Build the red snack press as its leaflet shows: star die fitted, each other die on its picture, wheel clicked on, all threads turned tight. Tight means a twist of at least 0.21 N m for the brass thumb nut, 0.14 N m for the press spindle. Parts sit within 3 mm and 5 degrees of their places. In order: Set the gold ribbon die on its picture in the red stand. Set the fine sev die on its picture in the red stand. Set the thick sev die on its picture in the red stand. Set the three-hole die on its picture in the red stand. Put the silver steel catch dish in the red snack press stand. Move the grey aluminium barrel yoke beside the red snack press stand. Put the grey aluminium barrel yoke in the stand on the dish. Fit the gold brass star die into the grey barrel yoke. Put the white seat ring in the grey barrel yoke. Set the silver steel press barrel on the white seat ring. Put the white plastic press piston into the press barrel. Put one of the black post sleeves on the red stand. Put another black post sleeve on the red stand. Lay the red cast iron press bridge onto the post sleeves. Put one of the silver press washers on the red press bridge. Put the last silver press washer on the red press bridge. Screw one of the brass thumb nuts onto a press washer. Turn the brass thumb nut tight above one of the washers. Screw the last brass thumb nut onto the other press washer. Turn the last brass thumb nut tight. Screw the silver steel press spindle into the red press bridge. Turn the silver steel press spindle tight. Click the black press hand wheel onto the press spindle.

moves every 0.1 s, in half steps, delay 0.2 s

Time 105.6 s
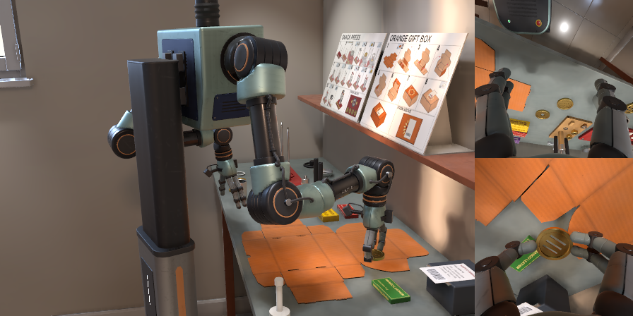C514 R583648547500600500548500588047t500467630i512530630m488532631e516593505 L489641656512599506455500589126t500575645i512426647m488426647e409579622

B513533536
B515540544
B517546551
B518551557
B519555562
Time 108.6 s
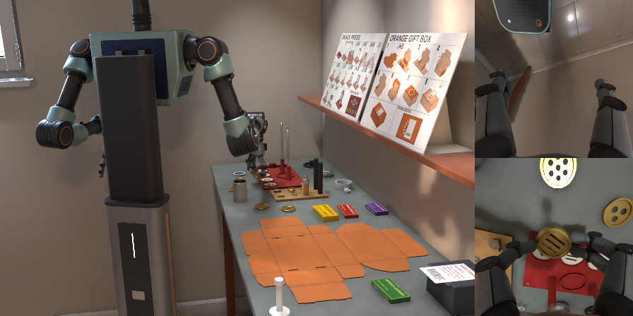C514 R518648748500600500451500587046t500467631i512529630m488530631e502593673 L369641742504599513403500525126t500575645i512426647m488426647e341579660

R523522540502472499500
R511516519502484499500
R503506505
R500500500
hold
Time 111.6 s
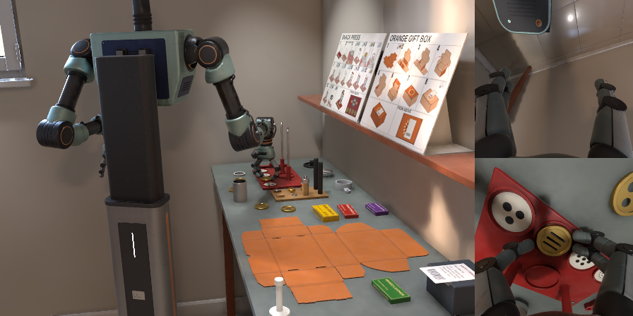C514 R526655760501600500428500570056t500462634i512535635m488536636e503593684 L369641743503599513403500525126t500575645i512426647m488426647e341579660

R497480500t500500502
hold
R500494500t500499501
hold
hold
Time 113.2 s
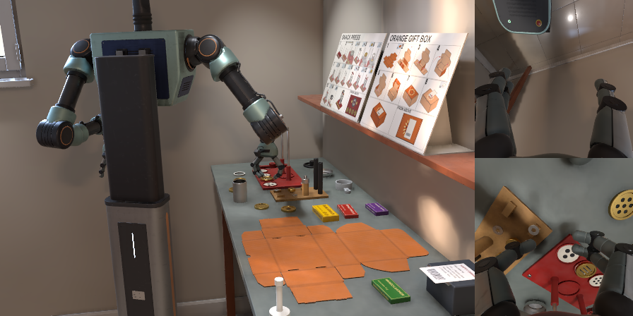C514 R525645719500600498416501555053t500465633i512534634m488535635e528568641 L369641742504599513403500525126t500575645i512426647m488426647e341579660

R482510401498486501500
R474514406498486501500
R468520415500486500500
R470524433504490499500
R478524454506494501500
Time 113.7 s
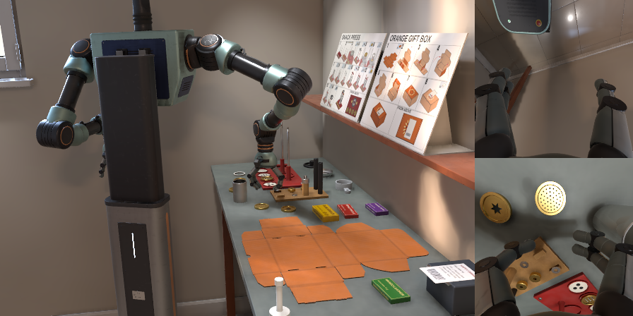C514 R520648691500600497410501543053t500464633i512535635m488535635e541541633 L369641742503599513403500525126t500575645i512426647m488426647e341579660

R489518474503496500500
R495508489
R499502498
R498500501500500500500
hold
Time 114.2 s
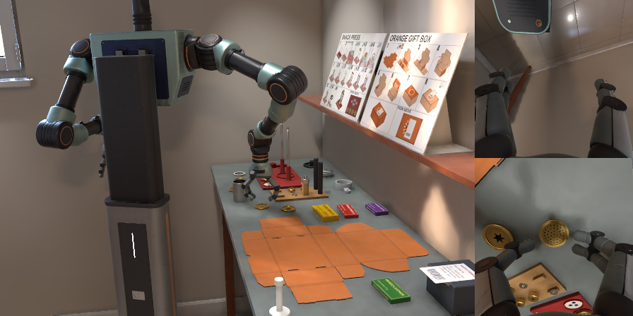C514 R516653682500600500408500539053t500464633i512535635m488535635e536542627 L369641742503599513403500525126t500575645i512426647m488426647e341579660

hold
R500502500500508500500
R498508501500516500500
R497514500500520500500
R497516500500522500500
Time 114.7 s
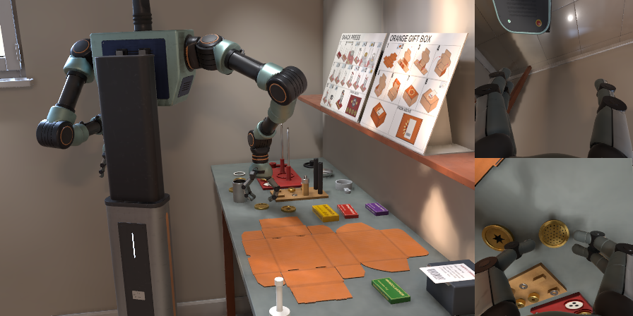C514 R516654682500600500409500542053t500464633i512535635m488535635e534543626 L369641742503599513403500525126t500575645i512426647m488426647e341579660

R500524500500516500500
R498530501500508500500t500503498i500496496m500496496
R497524500t500505496i500495496m500495496
R498514501
Rt500500501i500501501m500500501
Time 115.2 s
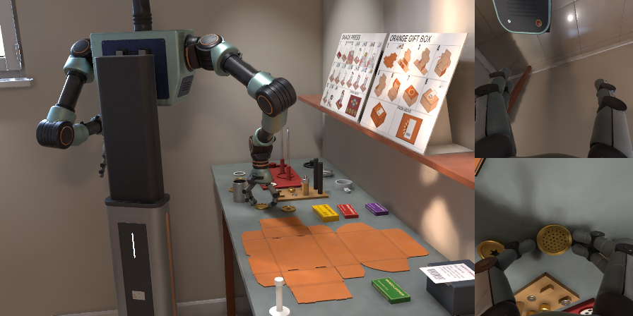C514 R516660682500600500416500554049t500466632i512532633m488532632e524553621 L369641742503599513403500525126t500575645i512426647m488426647e341579660

Rt500502502i500500501m500499501
R500502500t500505501i500498501m500497501
Rt500506500i500497500m500496500
Rt500507498i500496498m500495498
hold
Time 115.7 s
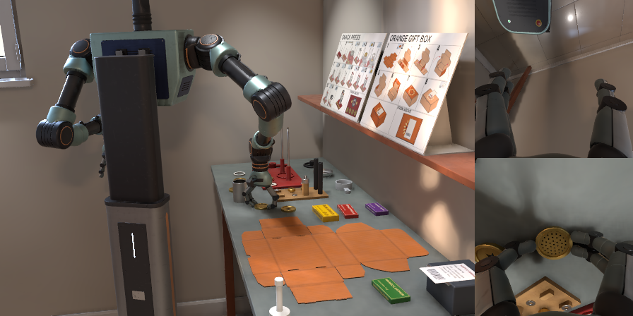C514 R516661682500600500416500554047t500467631i512531632m488532632e523553621 L369641742504599513403500525126t500575645i512426647m488426647e341579660

hold
R498498501t500505499
R498492501
R498484501
R500476503t500506497i500496498m500494498
R506462513498502501500
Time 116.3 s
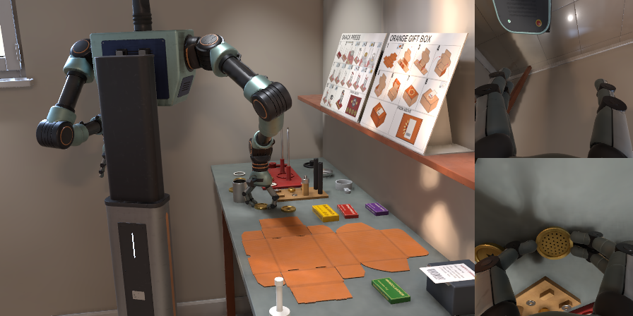C514 R516660682500600500416500554047t500467631i512530631m488532631e525551621 L369641742503599513403500525126t500575645i512426647m488426647e341579660

R515448529498504501500
R523450554497508502500
R529464580496512505500
R526476594498514504500
R518484602501514502500
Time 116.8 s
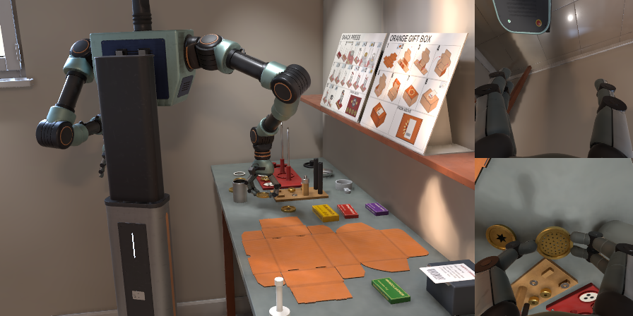C514 R520650691498600498419500558046t500467630i512530630m488532631e542542635 L369641742503599513403500525126t500575645i512426647m488426647e341579660

R506492603502514499500
R501494607502512499500
R497496607500512500500
R496498613499512498500
R496498613500512497500
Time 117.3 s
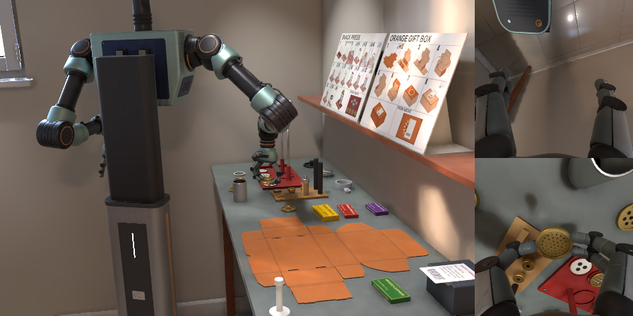C514 R524647719496600499427498568046t500467630i512530630m488532631e523575645 L369641742503599513403500525126t500575645i512426647m488426647e341579660

R496496610500512497500
R497496607500512497500
R497496607502512496500
R496496610502512496500
R495498606500512497500
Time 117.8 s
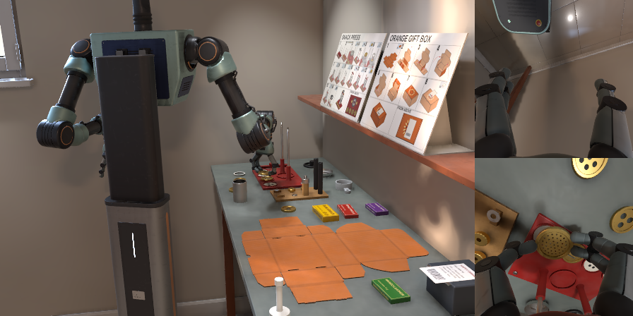C514 R523647750497600499435499576046t500467630i512530630m488532631e506592677 L369641743503599513403500525126t500575645i512426647m488426647e341579660

R495498606500510497500
R497500604502510496500
R497506607503512498500
R496512600503510498500
R497520573502508499500
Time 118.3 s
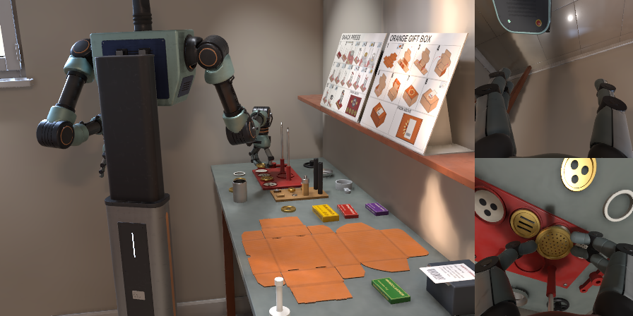C514 R522647780499600499444500583046t500467630i512530630m488532631e498588708 L369641743503599513403500525126t500575645i512426647m488426647e341579660

R499524544502506499500
R500518522
R500508507
hold
R500498497502500499500
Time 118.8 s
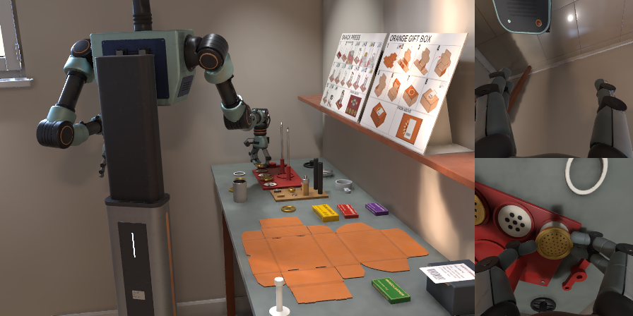C514 R522652795500600499448501586046t500467630i512530630m488532631e497581721 L369641743503599513403500525126t500575645i512426647m488426647e341579660

hold
Rt500505499
hold
hold
hold
